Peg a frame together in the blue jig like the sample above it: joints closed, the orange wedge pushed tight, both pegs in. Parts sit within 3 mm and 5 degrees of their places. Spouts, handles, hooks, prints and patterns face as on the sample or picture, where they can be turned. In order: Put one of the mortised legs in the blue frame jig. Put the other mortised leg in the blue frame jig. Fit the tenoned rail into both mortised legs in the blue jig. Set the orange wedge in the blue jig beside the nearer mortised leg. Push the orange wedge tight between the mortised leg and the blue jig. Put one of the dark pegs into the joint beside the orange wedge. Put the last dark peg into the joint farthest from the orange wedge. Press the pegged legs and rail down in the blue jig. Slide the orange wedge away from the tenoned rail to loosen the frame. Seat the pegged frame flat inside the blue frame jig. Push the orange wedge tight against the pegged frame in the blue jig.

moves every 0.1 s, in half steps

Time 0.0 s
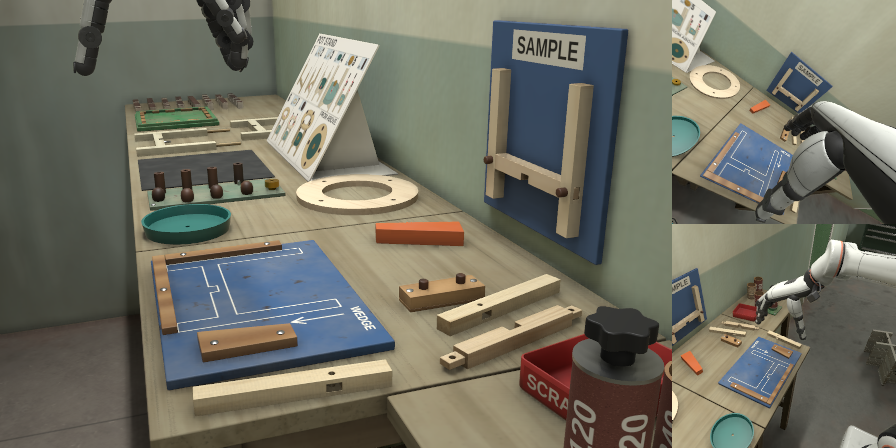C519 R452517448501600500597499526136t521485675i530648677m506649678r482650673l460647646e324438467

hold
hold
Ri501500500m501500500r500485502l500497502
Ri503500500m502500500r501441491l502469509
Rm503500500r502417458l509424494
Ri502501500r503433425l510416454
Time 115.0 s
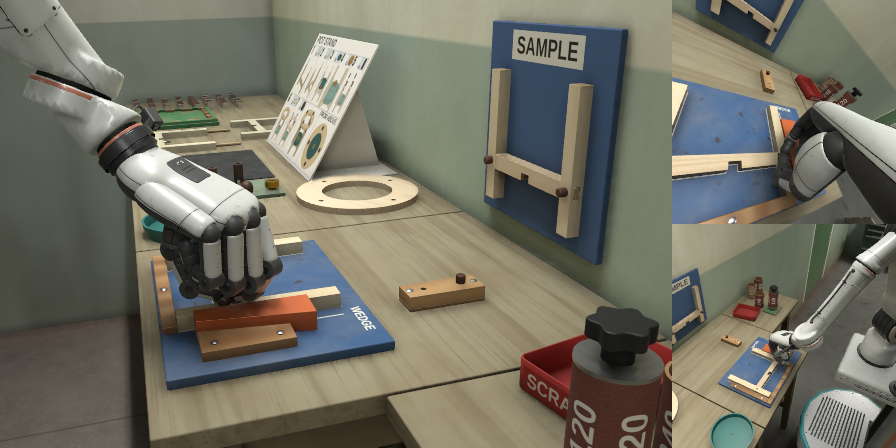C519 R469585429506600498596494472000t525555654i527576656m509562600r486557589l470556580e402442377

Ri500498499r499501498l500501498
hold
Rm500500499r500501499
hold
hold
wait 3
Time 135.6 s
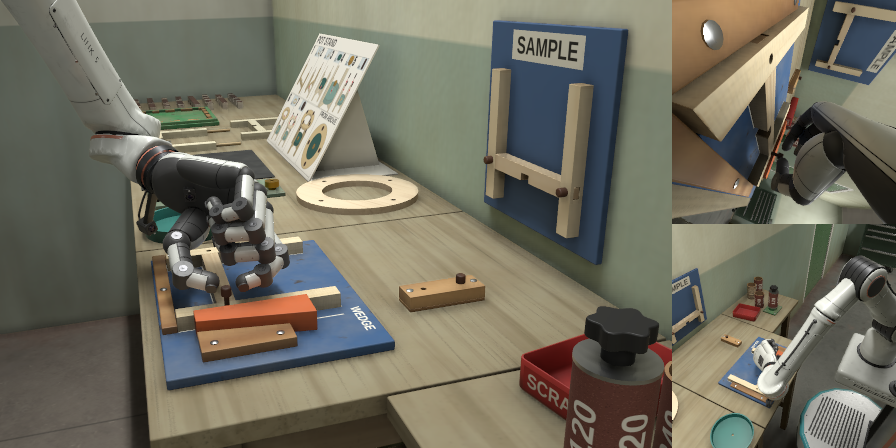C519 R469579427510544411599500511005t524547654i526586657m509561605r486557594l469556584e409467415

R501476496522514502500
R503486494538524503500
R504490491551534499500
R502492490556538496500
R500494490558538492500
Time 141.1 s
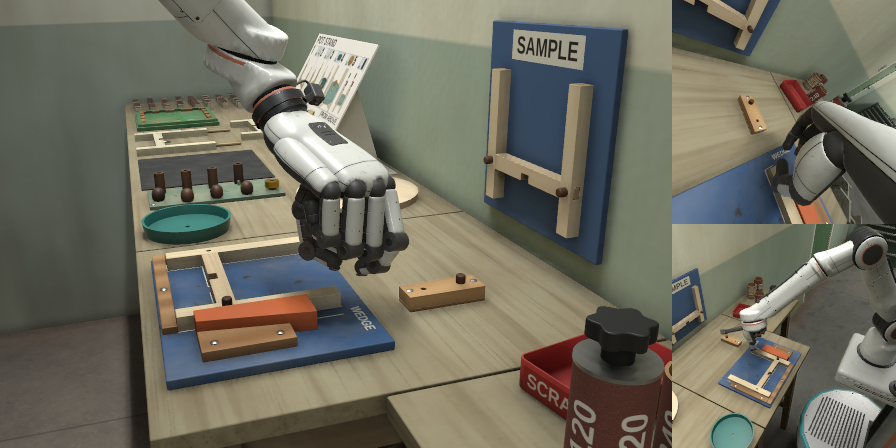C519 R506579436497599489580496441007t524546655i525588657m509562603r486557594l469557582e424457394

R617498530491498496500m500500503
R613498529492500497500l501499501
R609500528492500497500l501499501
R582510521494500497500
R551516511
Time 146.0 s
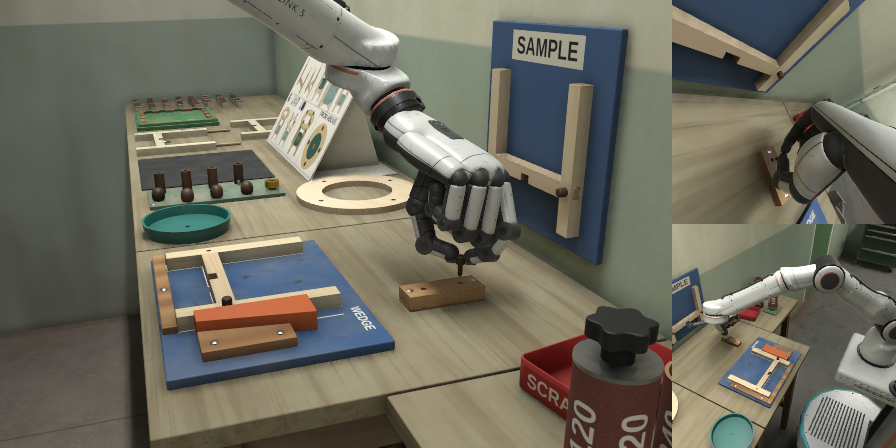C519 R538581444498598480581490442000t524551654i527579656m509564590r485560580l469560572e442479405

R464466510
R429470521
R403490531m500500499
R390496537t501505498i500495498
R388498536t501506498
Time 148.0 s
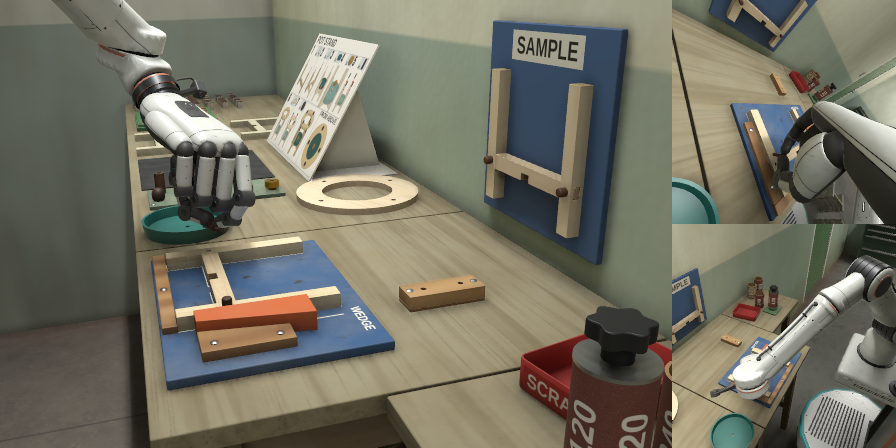C519 R457578473498598480581490442000t525552654i527578656m509564589r485560580l469560572e405466414

hold
hold
R500498498496496499500t501508497i501493497r500501499
R500496498492492501500t501507497i501494497
R498494498487488502500t500506498
R498494498486484501500t500505498i500495497
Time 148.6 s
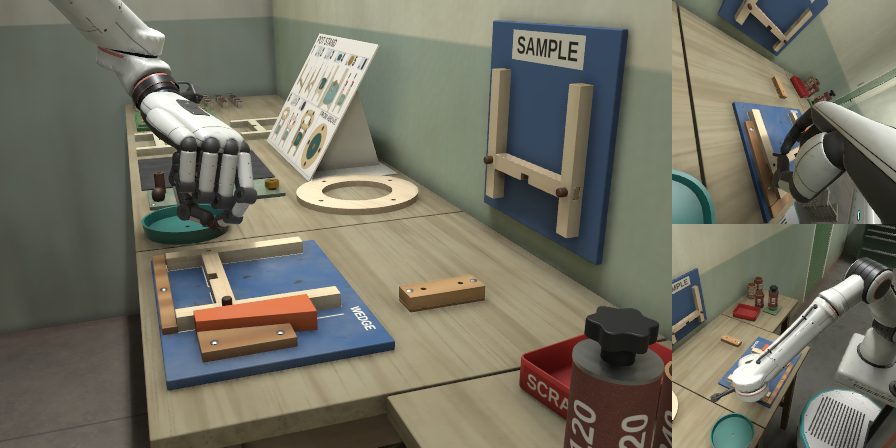C519 R457577473499596473585487449000t525552654i527578657m509564589r486561579l469560572e405467415

R498492500483480503500
R498492500481478503500t501504498i501496498
R500494500479478502500i501496498
R498496498477478502500
R498494498479478502500
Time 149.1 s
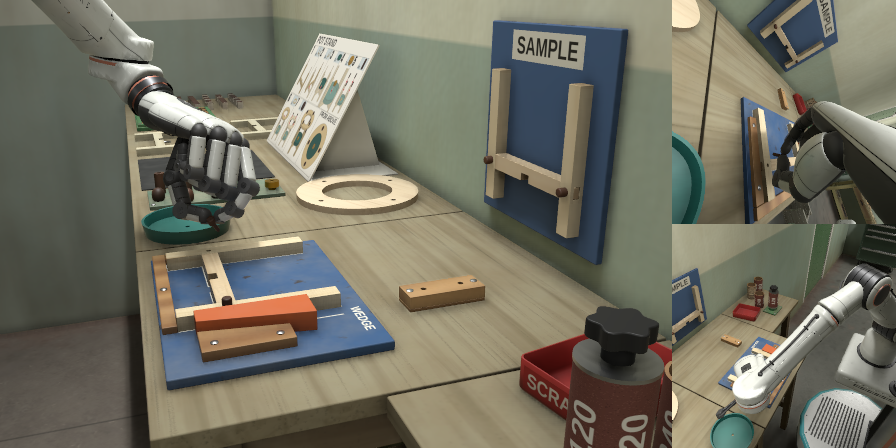C519 R457576472503589455594481470000t525552654i526578657m509564589r486561579l469560572e403470418

R498496500479478502500
R498496500479478502500
R498498500479478502500
R498498500481478503500
R496500499479478502500
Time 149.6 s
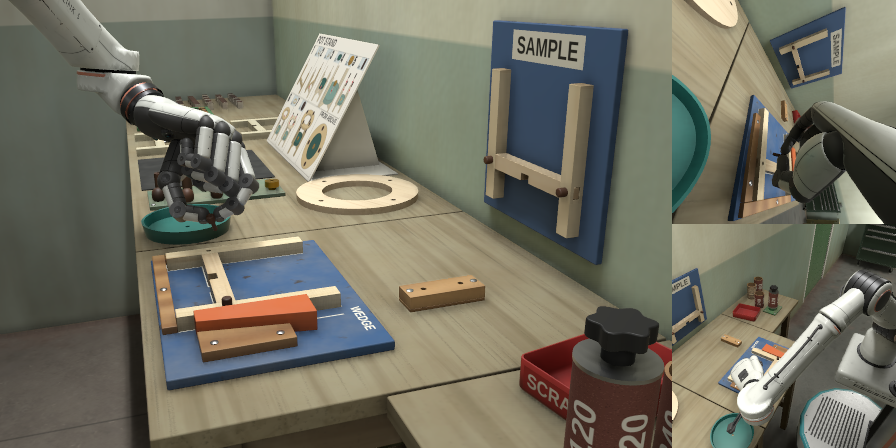C519 R457575472512579440598481494000t525552654i526578657m509564589r486561579l469560572e401472421

R496500499479478502500
R498500500481478503500
R498500500481478503500
R496502499479478502500
R496504499479478502500
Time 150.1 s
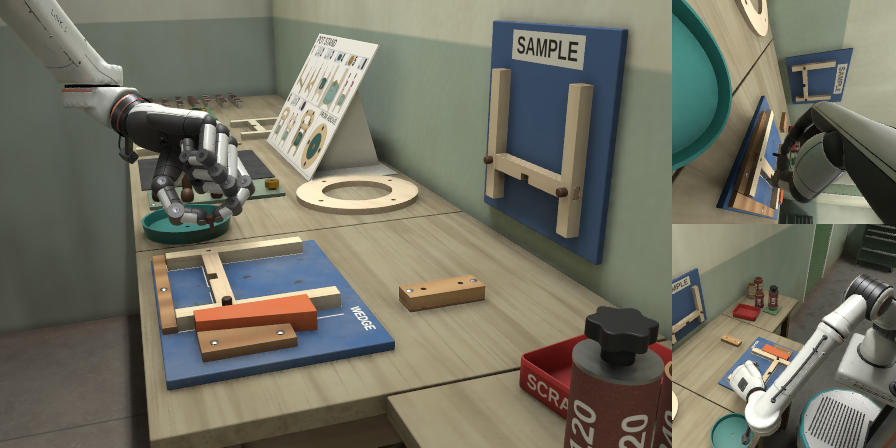C519 R457575471524567429597484518000t525552654i526578657m509564589r486561579l469560572e398474423

R496504499481478503500
R496506497481478503500
R494506499479478502500
R494506499479478502500
R496506499481478503500
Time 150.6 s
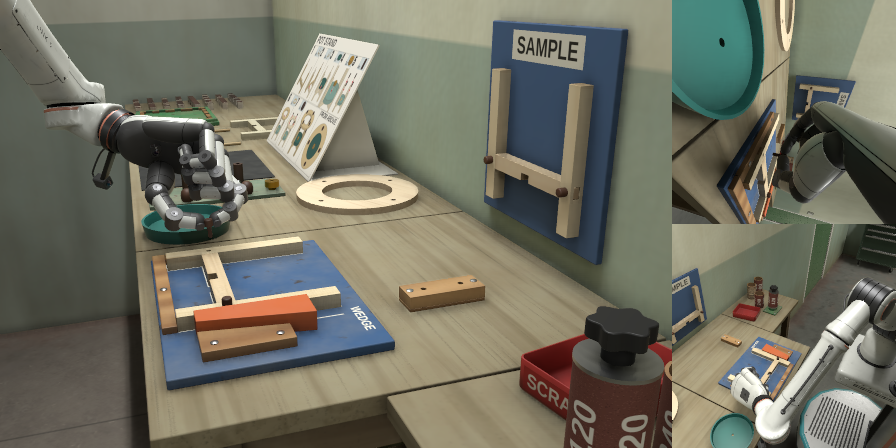C519 R456576471538553424591493540000t525552654i526578657m509564589r486561579l469560572e396475424

R496506497483480503500
R494506497484482501500
R496504499487486502500
R498504498491490502500
hold
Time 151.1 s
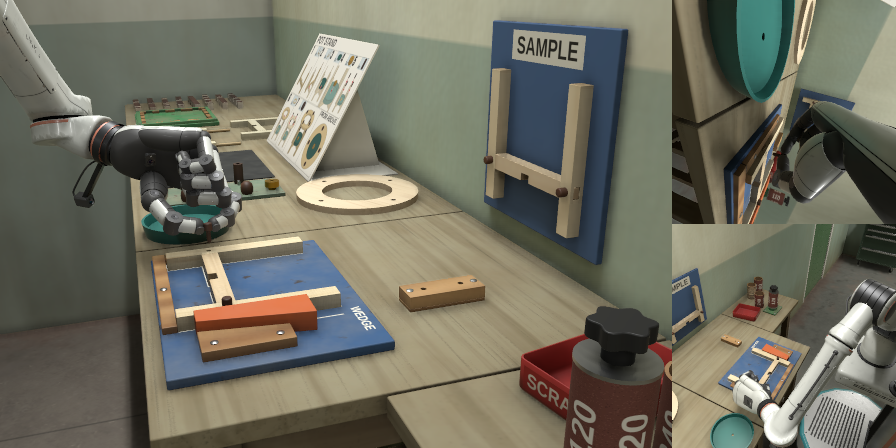C519 R456577471547544424585500552000t525552654i526578657m509564589r486561579l469560572e394475424

hold
hold
R500498498500500500500
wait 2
R498502498502500500500
R499506496506500501500
R499508496508500501500
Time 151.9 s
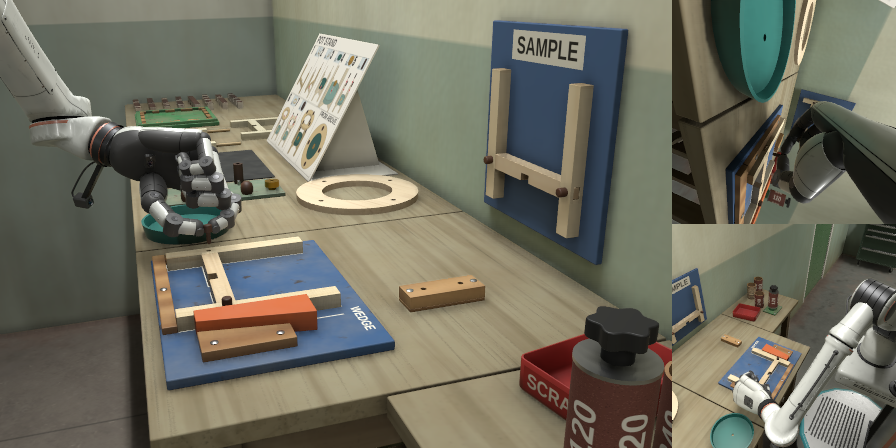C519 R456578471547546424585499553000t525552654i526578657m509564589r486561579l469560572e394474424

R499506496506500501500
R499504496504500503500
R499502496504500503500
hold
R500500498
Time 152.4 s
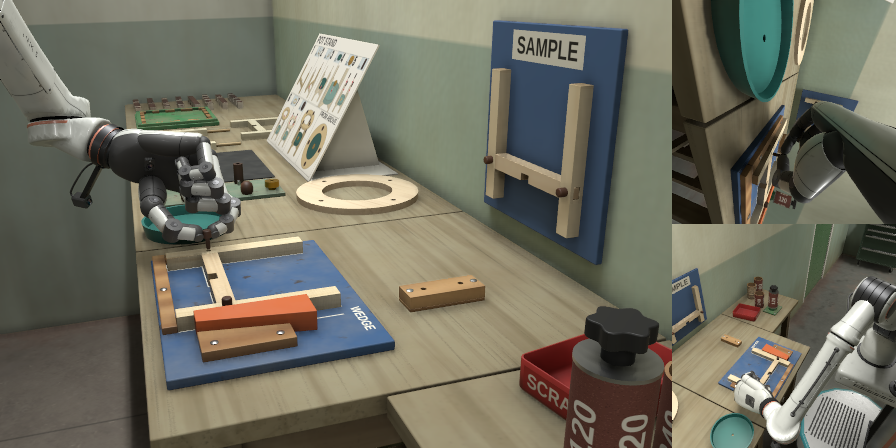C519 R456580471546549426585499553000t525552654i526578657m509564589r486561579l469560572e394473423

hold
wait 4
R500500498
R500504500
hold
R498504498
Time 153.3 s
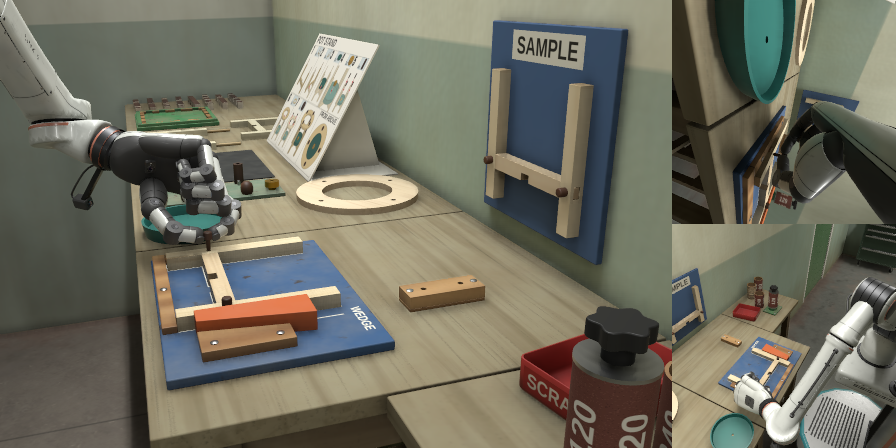C519 R456581471546549426585499553000t525552654i526578657m509564589r486561579l469560572e394474423

hold
R500504498
R500504498
hold
hold
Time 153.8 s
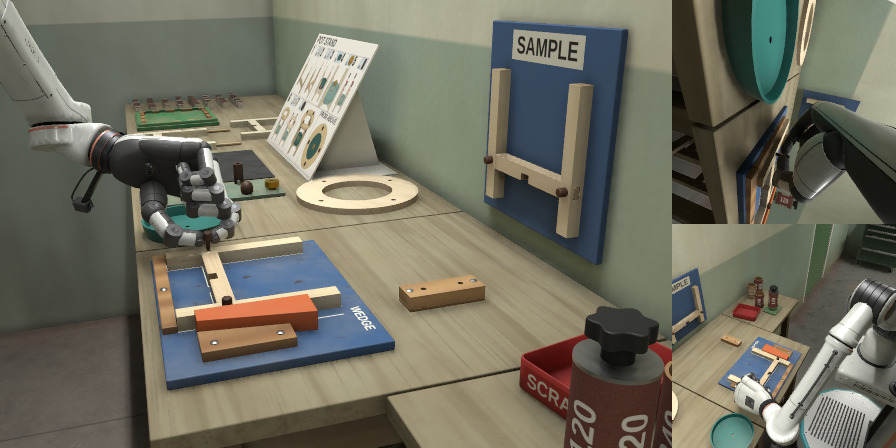C519 R456582471546549426585499553000t525552654i526578657m509564589r486561579l469560572e394474424

R500500498
hold
hold
Ri500497499
Rt499502500
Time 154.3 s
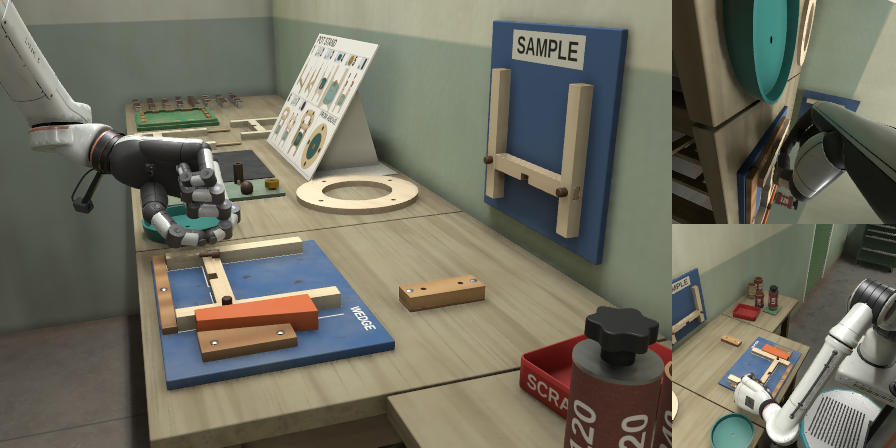C519 R456582471546549426585499553000t525556653i527574655m509564589r486561579l469560572e394475424

Rt499502502i500499502m499498517r500496515l501496513
Rt499503502
Rt500503501m500500512
Rt500501499i500497499r500500502l501500502
Rt501504498i501494497m500500497r500501497l501501497
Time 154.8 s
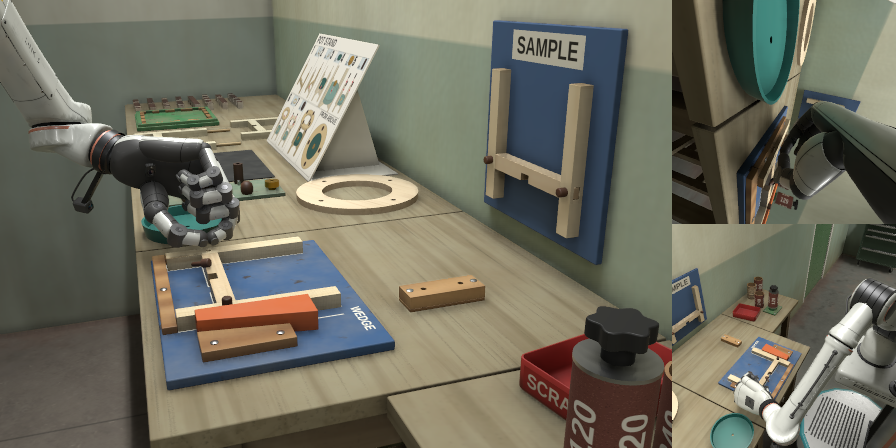C519 R456582471546549426585499553000t525557655i526575657m509562605r486557594l470556585e394475424

Rm500500495r500500496
Rt500504498m500500495r500500496l501501496
Rt500502499i500498499m500500495r500500496l501501496
Rt500501499m500500496r500500496l500500497
Rm500501497r500501497l500500497
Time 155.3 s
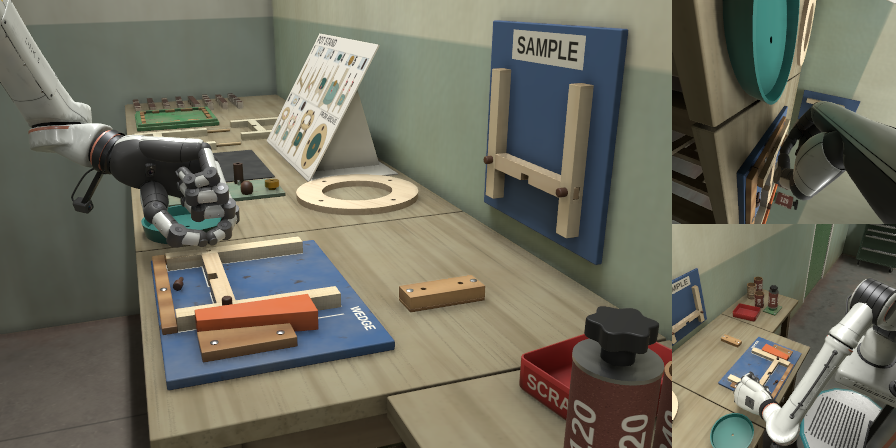C519 R456582471546549426585499553000t524556655i527574657m509562597r486557587l470557578e394475424

Ri500499499l500500499
hold
R498496498
R498482498502504500500t500498499i500503499m500499502r500500501l500500501
R501466496506508501500t499488501i498514500m500500503r500500503l501499503
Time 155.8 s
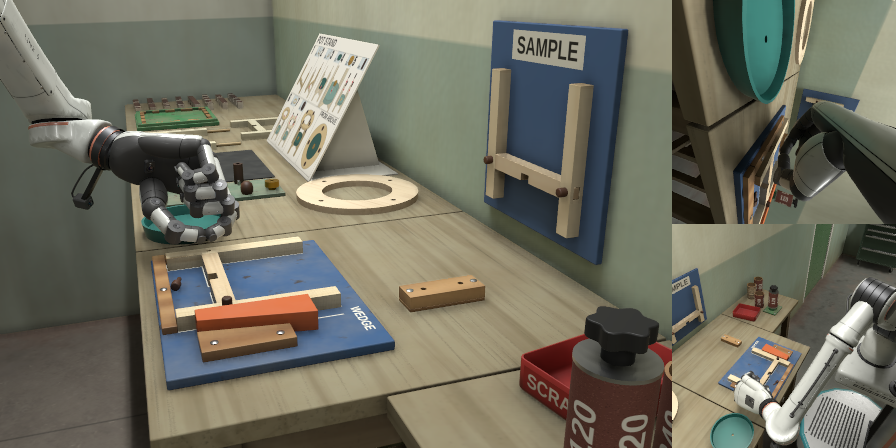C519 R456580471545550426586498551000t524555654i526576656m509562597r486558586l469557578e394474423

R502468490513522505500t499480502i497520500m499502505l501499506
R503484482521540510500t500482502i498519500m499502505r500500503l500499506
R502496478526552511500i499511500m500500503r500500503l500500503
R502498476531556510500t500497499m500499502r500500503l500500501
R501498474533558506500m500498503r500500503
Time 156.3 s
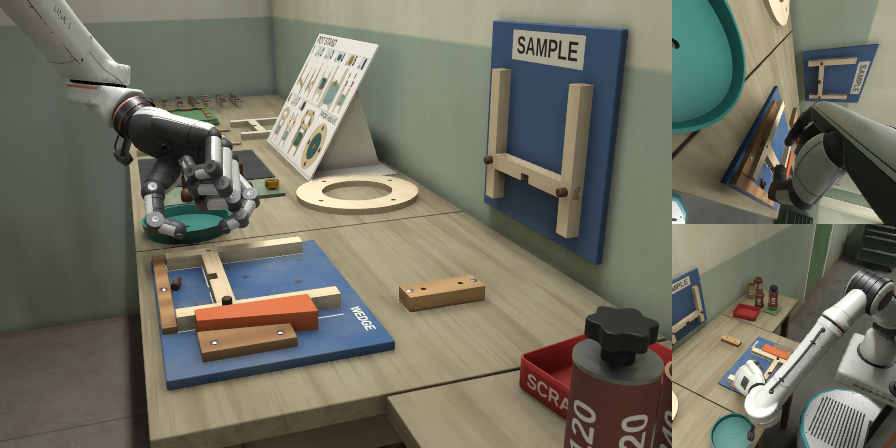C519 R454578466509570429599498512024t524535655i524598657m509563603r486558592l469556584e400471420

R499498471534558502500r500499502
R498498469533558498500i500499500
R498498469532558494500
R496498469532558492500
R494500468530558489500
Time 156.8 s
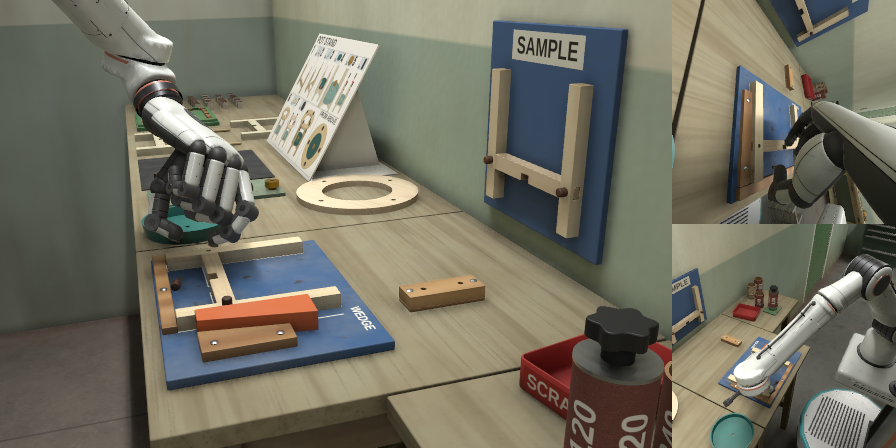C519 R452579461483587455593499462023t524535655i524598657m509562605r486557593l470556584e407465414

R492500466529558485500
R492500466526558480500
R488498467524558478500
R487500469523558476500
R487502471519556473500
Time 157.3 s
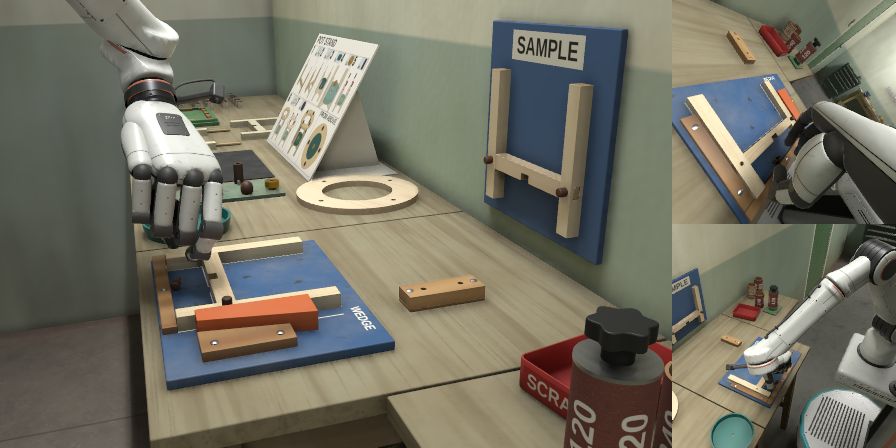C519 R450580454487599492554500416023t524535655i524598657m509562605r486557593l470556584e407457405

R487504473515554472500
R488510477510542479500
R492522486505526487500
R498520491501514494500
hold
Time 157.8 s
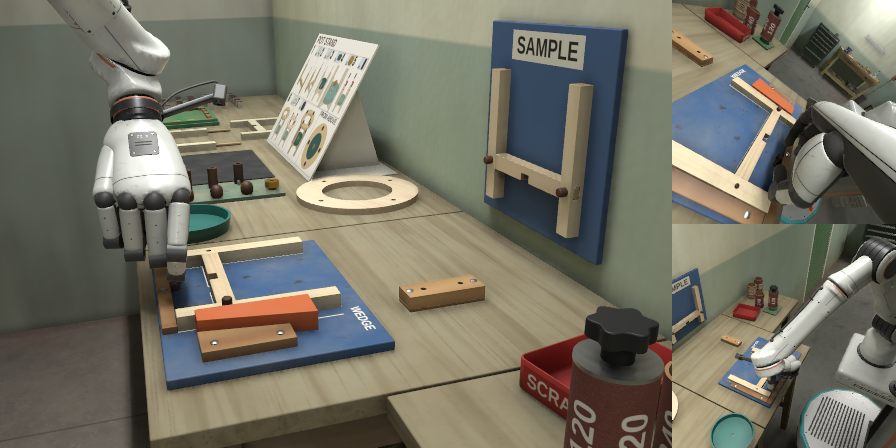C519 R448584451500600500528500404023t524535655i524598657m509562605r486557593l470556584e407456403

R500498498
hold
hold
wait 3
R502512498
R504526499
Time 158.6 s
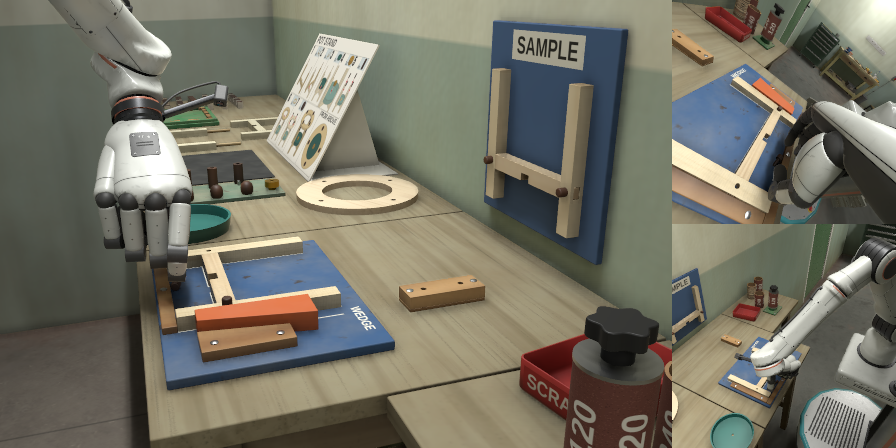C519 R448585451500600500529500404023t524535655i524598657m509562605r486557593l470556584e407457404

R503528496
R501520494
R500514490t501501500
R500512488
R501512486
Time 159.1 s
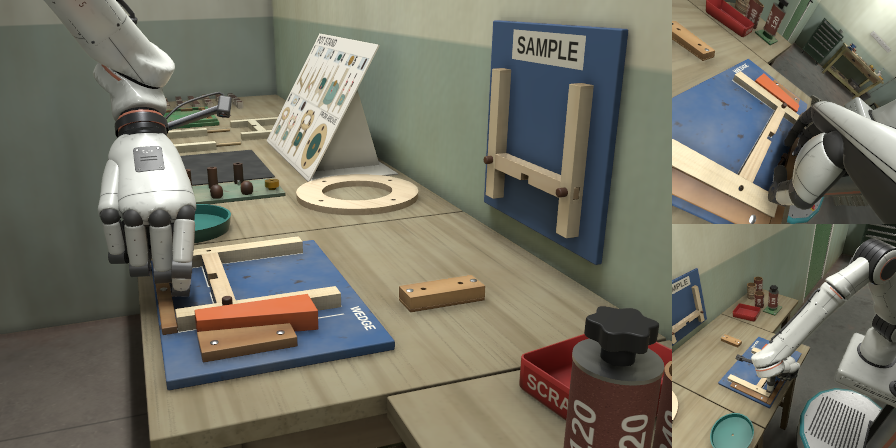C519 R449589450500600502529503404024t523534655i524598657m509562605r486557593l470556584e408457404

R503510484
R503508484t501502500
R504502489
R506500489
R508500489t500499500
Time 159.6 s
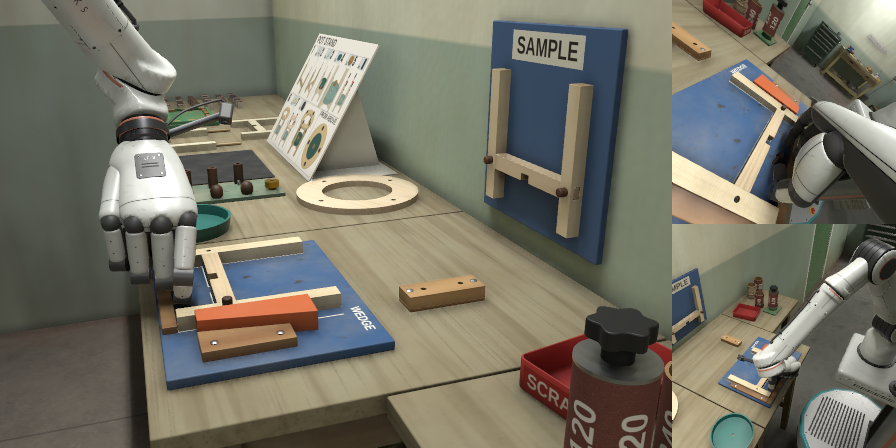C519 R450590447500600500529500404021t524537655i524597656m509562605r486557593l470556584e408458404

R510498492
R509498494
R509500494
R509500494
Ri499501500
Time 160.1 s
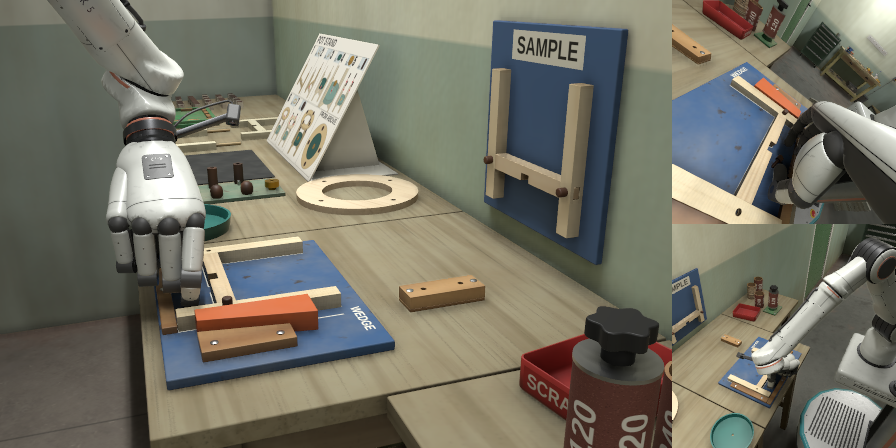C519 R453590445500600500529500404022t524536655i524597656m509562605r486557593l470556584e410457404

hold
hold
hold
hold
hold
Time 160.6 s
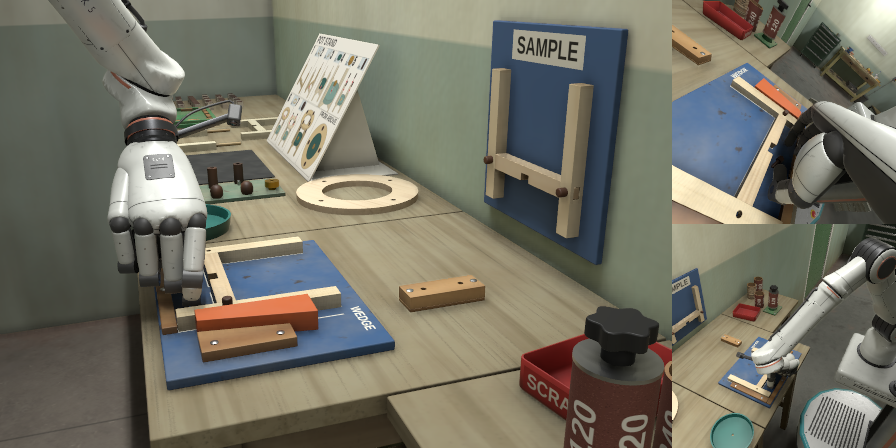C519 R453590445500600500529500404023t524535655i524597656m509562605r486557593l470556584e410458404

R500498500501498496500t500506500i500496501
R500498502503494492500
R497498504504494491500i500495500
R497500504503494492500i500496500
R499500504503494492500t500501500
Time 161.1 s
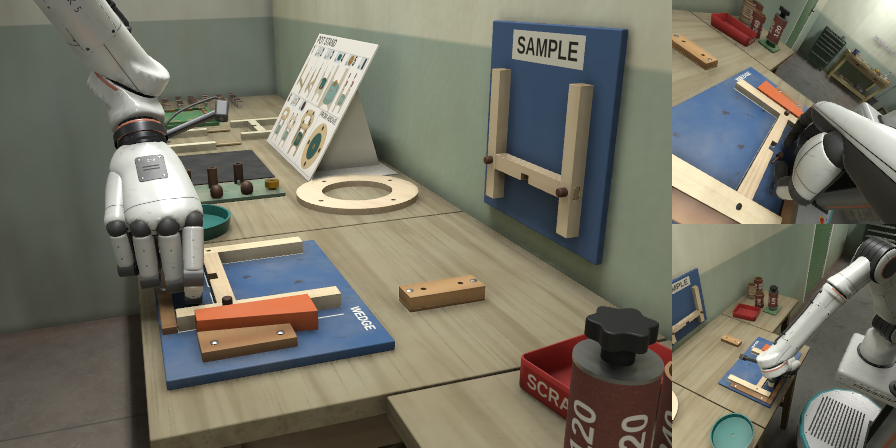C519 R453590447506600502533500406014t524542655i524592657m509562605r486557593l470556584e408457403

R500498502503494492500t500501500i500498500
R500498502504494491500t500500499i500497499m500500499
R500498502503494492500t500502498i501494498m500500496r500500496l501500496
R500498502503494492500t500503499m500500495l501501496
R499498504503494492500t500500501i500501501m500500503r500500502l500500502
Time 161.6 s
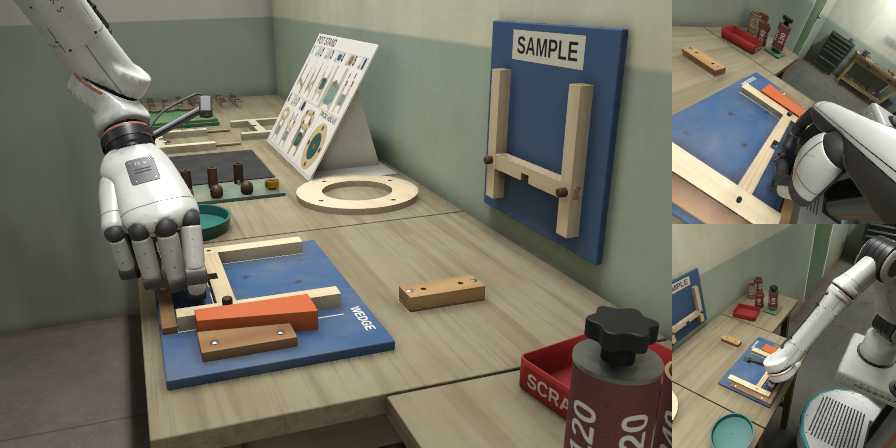C519 R454590448513599505538500407009t524544653i525587655m509561601r486557590l470556581e405455402

R497500504504494491500i499503501m500500503r500500503l500500503
R500500502504496491500m500500503
R500498502503496492500m500501502r500500501l500500501
R499498504503494492500
R500498502503494492500
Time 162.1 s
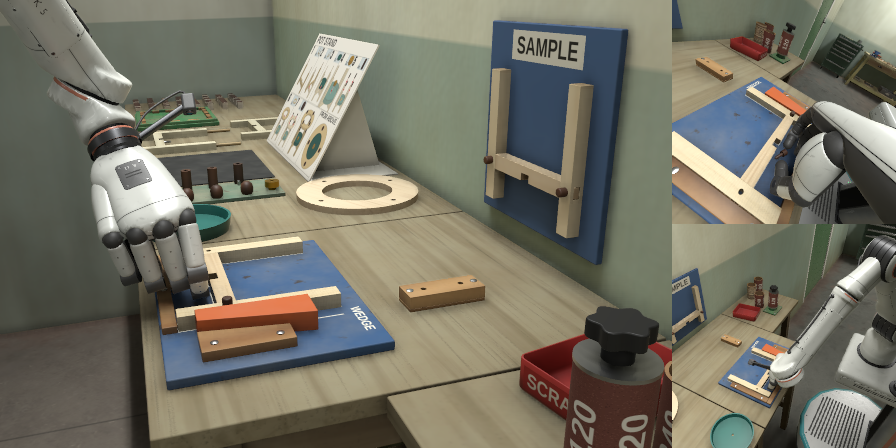C519 R454590450521597510543500410012t524543655i524591657m509562605r486557594l469556585e403454402

R498500500503494492500
hold
R500498500
hold
hold
